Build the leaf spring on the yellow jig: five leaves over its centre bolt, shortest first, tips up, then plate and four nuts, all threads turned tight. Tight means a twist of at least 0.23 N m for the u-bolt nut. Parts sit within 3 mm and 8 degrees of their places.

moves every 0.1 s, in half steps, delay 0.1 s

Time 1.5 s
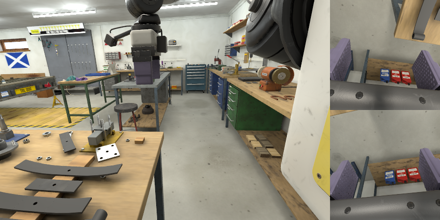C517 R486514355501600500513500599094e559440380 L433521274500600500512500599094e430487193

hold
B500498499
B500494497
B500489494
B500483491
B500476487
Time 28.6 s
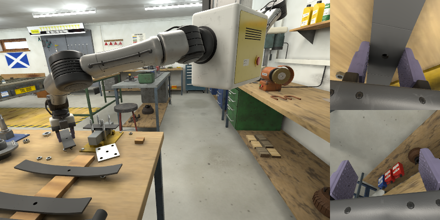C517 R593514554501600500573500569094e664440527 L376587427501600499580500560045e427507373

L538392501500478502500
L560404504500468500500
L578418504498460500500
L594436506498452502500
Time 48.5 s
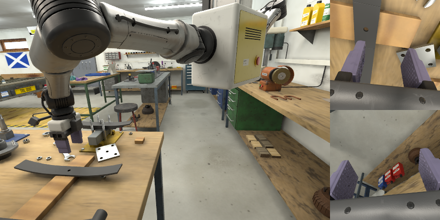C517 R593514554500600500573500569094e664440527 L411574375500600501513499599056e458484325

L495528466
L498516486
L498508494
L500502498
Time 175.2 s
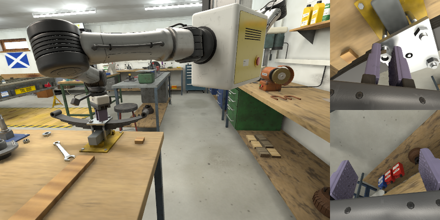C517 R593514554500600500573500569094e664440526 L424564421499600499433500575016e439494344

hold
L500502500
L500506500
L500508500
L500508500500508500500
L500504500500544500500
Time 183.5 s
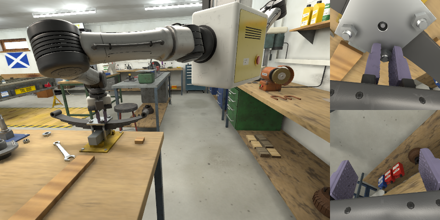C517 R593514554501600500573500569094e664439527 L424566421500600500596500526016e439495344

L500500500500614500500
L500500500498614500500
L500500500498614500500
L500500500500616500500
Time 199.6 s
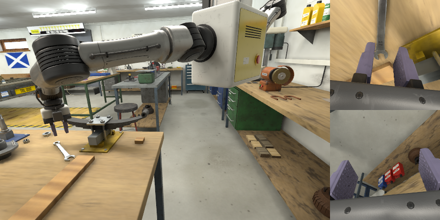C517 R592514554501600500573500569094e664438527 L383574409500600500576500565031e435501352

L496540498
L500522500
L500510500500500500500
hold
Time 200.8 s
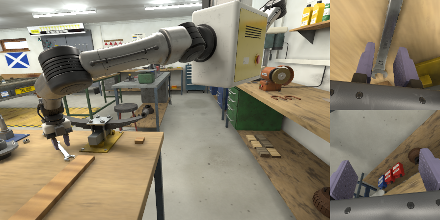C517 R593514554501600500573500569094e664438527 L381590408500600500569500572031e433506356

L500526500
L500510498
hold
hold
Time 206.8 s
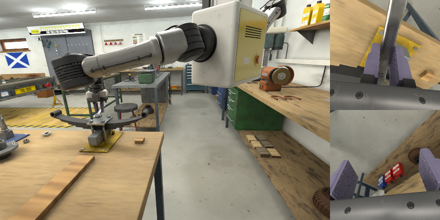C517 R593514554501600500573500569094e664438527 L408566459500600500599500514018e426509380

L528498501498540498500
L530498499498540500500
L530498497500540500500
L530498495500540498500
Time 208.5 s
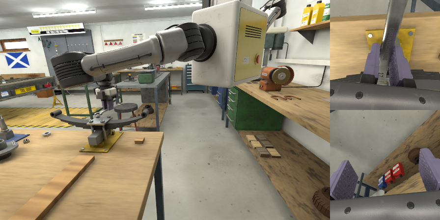C517 R593514554501600500573500569094e664438527 L419563460501600499594499466018e425507380

L516494506500456500500
L520506509500446500500
L516516506500458500500
L508520504500476500500
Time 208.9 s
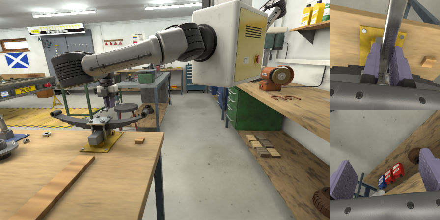C517 R593514554501600500573500569094e664438527 L422561461501600499600499493018e425508380

L504516500500490500500
L502508500
L500502500500498500500
hold
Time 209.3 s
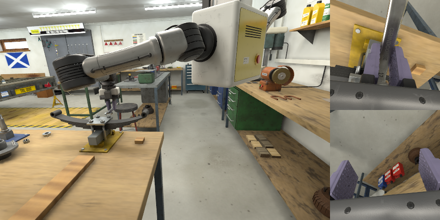C517 R593514554501600500573500569094e664438527 L423564462501600499600499504018e426509381

hold
hold
L500504496502502500500
L500510490
L502508484500502502500
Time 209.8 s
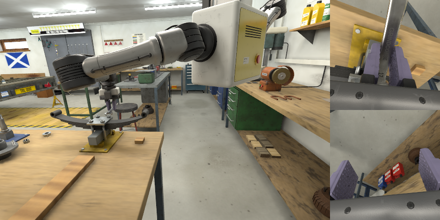C517 R593514554501600500573500569094e664438527 L423565462501600500600499505018e426510381

L504504484
L504500490
L500500494
L500498498
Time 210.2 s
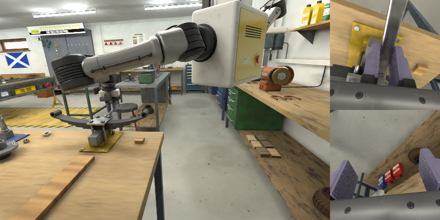C517 R593514554501600500573500569094e664438527 L424566459500600500600500504018e426509378

hold
hold
L502498494
L504498488500504500500
L512500490500514500500
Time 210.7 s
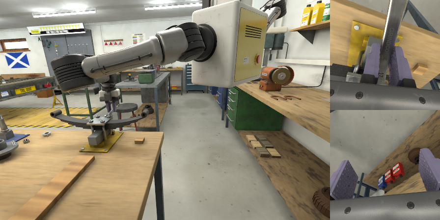C517 R593514554501600500573500569094e664438527 L424566458500600500600500504018e426509378

L518500494500524500500
L524500499500534500500
L526498497500538500500
L526498495500540500500
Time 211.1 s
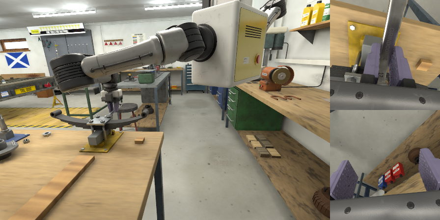C517 R593514554501600500573500569094e664438527 L428566457500600500599500489018e427509376

L526498493500540500500
L526500491500540500500e500494496
L526500489500540500500e500492494
L524500487500540500500e500492492
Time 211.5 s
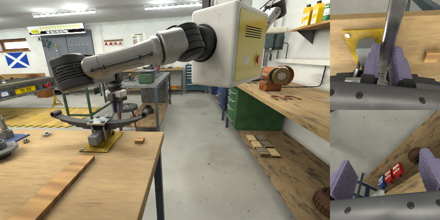C517 R593514554501600500573500569094e664438527 L433566456500600500593500462018e427509375

L524500485500538500500
L520500487500532500500
L514500488500526500500
L508500492500516500500
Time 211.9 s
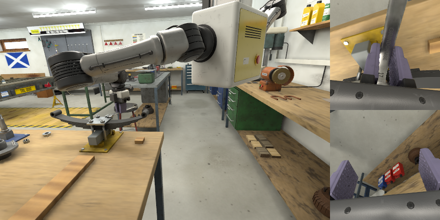C517 R593514554501600500573500569094e664438527 L438566454500600500580500441018e427508373

L504500496500508500500
hold
hold
L500498506500498500500
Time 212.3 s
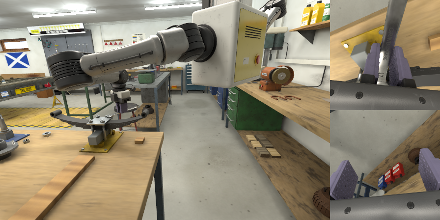C517 R593514554500600500573500569094e664438527 L439566453500600500577500436018e427508373

L500496514500492500500
L500480516500490500500
L500466512
L498464500500488500500
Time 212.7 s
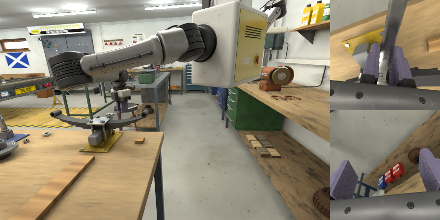C517 R593514554501600500573500569094e664438527 L439564455500600500579500439018e427508375

L494474490500480500500
L493484480500470500500
L493488478500464500500
L491490476500460500500
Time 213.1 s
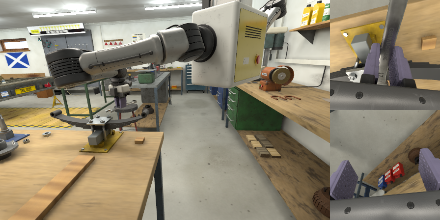C517 R593514554501600500573500569094e664438527 L438559453500600500588500452018e427506373

L491492476500460500500
L491494474500456500500
L491494472500450500500
L487494464500440500500
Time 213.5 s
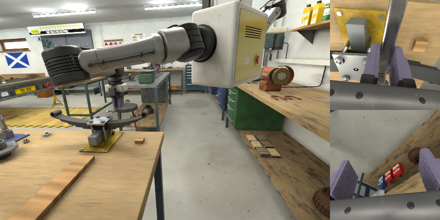C517 R593514554500600500573500569094e664438527 L436558448500600500598500481018e428504367

L483494458500432500500
L483494454500426500500
L483494454500424500500
L483496454500422500500
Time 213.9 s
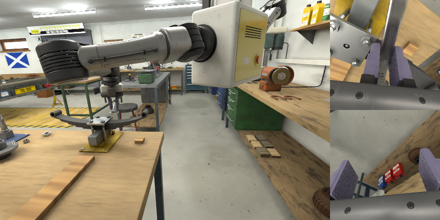C517 R593514554500600500573500569094e664438527 L433556439500600500596500530018e431501359

L483496454500422500500
L483498454500424500500
L483496456500424500500
L483498456500424500500
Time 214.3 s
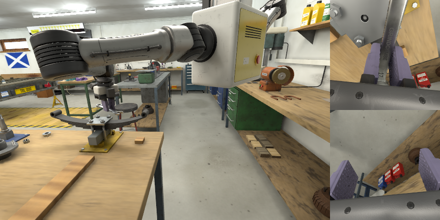C517 R593514554500600500573500569094e664438527 L430556429500600500566500575018e436498350

L483498454500424500500
L483498454500424500500
L483498454500422500500
L483500454500422500500
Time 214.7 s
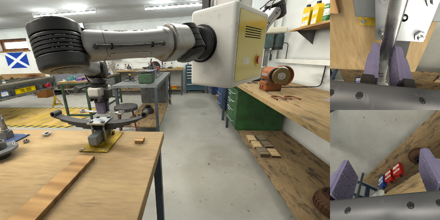C517 R593514554500600500573500569094e664438527 L426556420500600500518500598018e441493342

L483500454502424500500
L483502454502424500500
L483504454500424500500
L483504456500426500500e523486475
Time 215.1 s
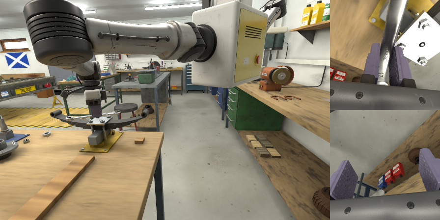C517 R593514554500600500573500569094e664438527 L423556410500600501463499593018e446488336

L485506460500430500500e523492475
L487506466500440500500
L491506472500452500500
L491508474500458500500
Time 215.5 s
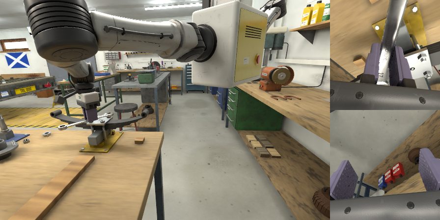C517 R593514554500600500573500569094e664438527 L420557403500600501426500567018e451486331

L491510476500460500500
L491516476500460500500
L491520478500462500500
L494524484500472500500
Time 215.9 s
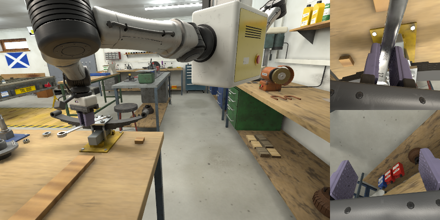C517 R593514554500600500573500569094e664438527 L419560398500600501411499546018e453484329

L498524492500486500500
L498518496500494500500
L498508498
hold
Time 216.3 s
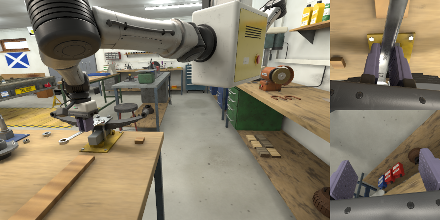C517 R593514554501600500573500569094e664438527 L418564396500600501405500533018e453484329

hold
L502506504
L502510508
L502508514
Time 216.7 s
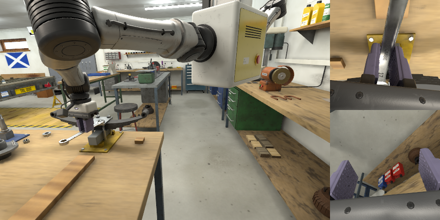C517 R593514554501600500573500569094e664438527 L418565396500600501406500533018e453485330

L502502516500500502500
L500500512
L500500506
hold
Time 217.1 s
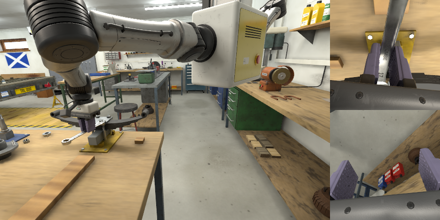C517 R593514554501600500573500569094e664438527 L418566399499600501406499533018e451486331

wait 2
L500498506
L498498512500504500500
L490500516500516500500
L482500514500528500500
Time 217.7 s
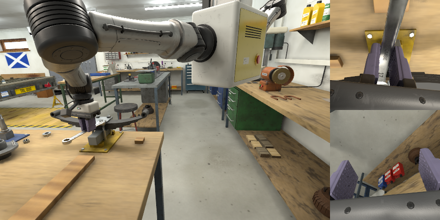C517 R593514554501600500573500569094e664438527 L418566399499600501406499533018e450486332

L478500513500536500500
L476498515500540500500
L476498517500542500500
L475498521500542500500
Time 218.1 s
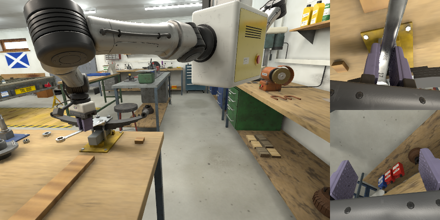C517 R593514554501600500573500569094e664438527 L414566402500600501415499553018e448488334

L477498523500542502500
L477498525500544502500
L479498527500544500500
L481500528500542500500
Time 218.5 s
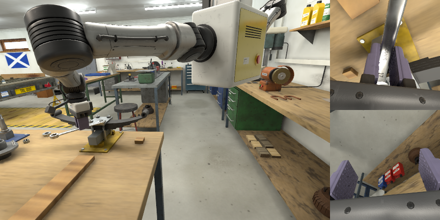C517 R593514554501600500573500569094e664438527 L409566406500600500433500574018e444491338

L485500524502536500500
L489498520502528502500
L496498514502518502500
L498498510
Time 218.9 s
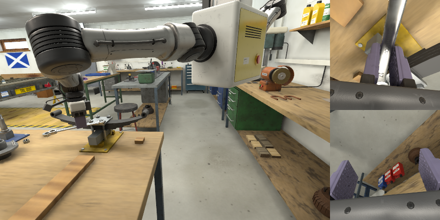C517 R593514554501600500573500569094e664438527 L406566410500600500453500588018e442493341

L500500508502506500500
hold
hold
L498498498500498500500
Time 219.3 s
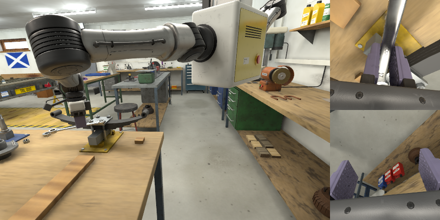C517 R593514553501600500573500569094e664438527 L406566410500600500455500589018e441493342

L496496492500494500500
L494482488500492500500
L494468488502492500500
L496462490502490500500
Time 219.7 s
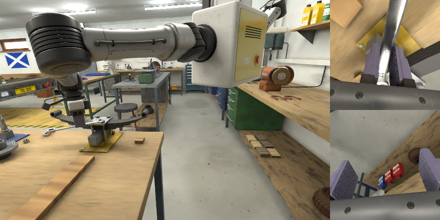C517 R593514554501600500573500569094e664438527 L405564409500600500452500588018e442493341

L498466488500482500500
L498478482498466500500
L499490476500452500500
L499504470500440500500
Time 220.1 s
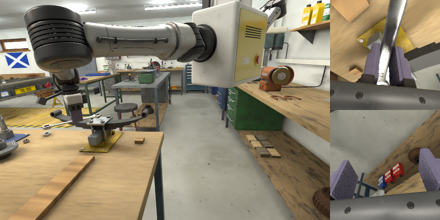C517 R593514554500600500573500569094e664438527 L405558405500600500437500578018e444490338

L499512466500436500500
L497516468500440500500
L497518474500450500500
L498520482500466500500
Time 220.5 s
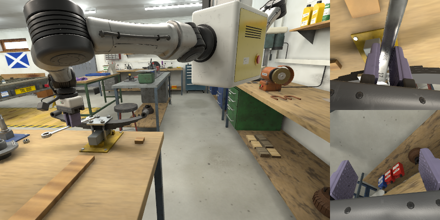C517 R593514554500600500573500569094e664438527 L404561399500600501411500545018e447488335

L500520490500480500500
L500514496
L498506500500496502500
hold
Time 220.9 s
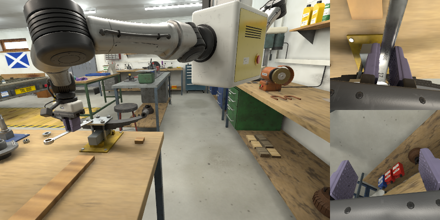C517 R593514554501600500573500569094e664438527 L404564397500600501405500533018e448488334

L500500500500500500500
hold
hold
L500504504
L500510510
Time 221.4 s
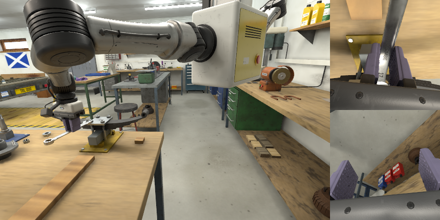C517 R593514554501600500573500569094e664438527 L404565397499600500405499532018e447488334

L502508514
L502504516
L502500512
hold
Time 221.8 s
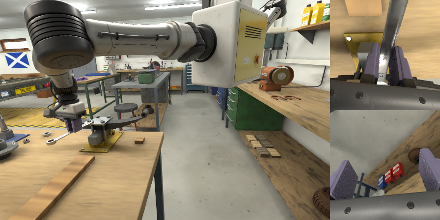C517 R593514554501600500573500569094e664438527 L405566400499600500405499532018e446489336

L500498502
L500498500500502500500
hold
hold
L500500500
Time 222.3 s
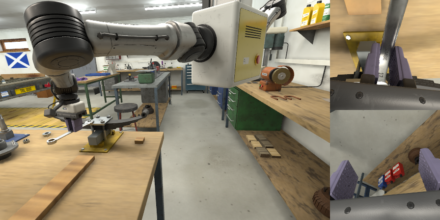C517 R593514554501600500573500569094e664438527 L404566400499600500405499533018e446489336

hold
L500500504
L500500510
L496498514500508500500
L488498518500522500500
L480500513500532500500
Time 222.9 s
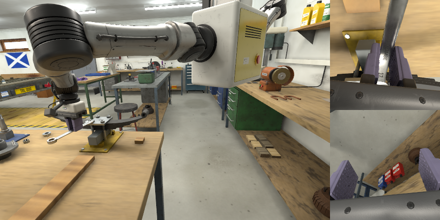C517 R593514554501600500573500569094e664438527 L404566402499600500407499536018e445490337

L476500511500538500500
L476500513500540500500
L476500515500540500500
L478500517500540500500
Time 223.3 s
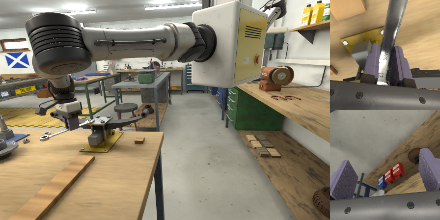C517 R592514554500600500573500569094e664438527 L399566405500600501420500560018e442493340

L479498519500540500500
L479498519500540500500
L481498522500540500500
L483500524500540500500e483508524
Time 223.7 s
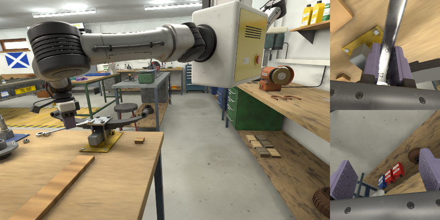C517 R593514554501600500573500569094e664438527 L394566409500600501439500580018e440495344

L483498526500540500500e485502522
L487498524500536502500e487502520
L489498520500530502500e492510516
L494500514500520500500e492508514
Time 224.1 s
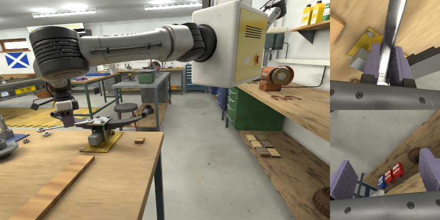C517 R593514554501600500573500569094e664438527 L392566413500600500462500592018e437496349

L496500508500512500500
hold
hold
hold
L498500504500506500500
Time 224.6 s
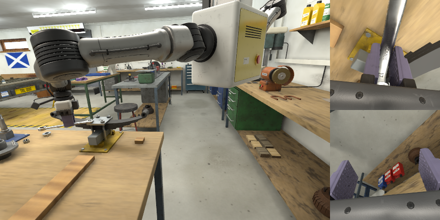C517 R593514554501600500573500569094e664438527 L391566415500600500468500595018e436497350

L496500508500510500500
hold
L498498504500506502500
hold
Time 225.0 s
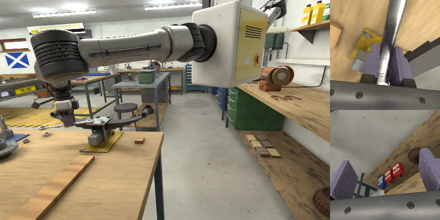C517 R593514554501600500573500569094e664438527 L391566416501600500472500596018e435498351

hold
hold
L498500504500506500500
L498500508500510500500
L498500510500512500500
